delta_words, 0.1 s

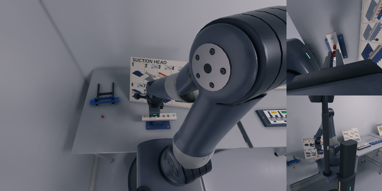R 49 609 293, -1 100 0, -3 0 100, 12. Base. Head -2 56. Camera 744, 0 83 56, 100 0 0

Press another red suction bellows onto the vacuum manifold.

R right 15 down 9 away 4 tipright 1 close 12 B500500500
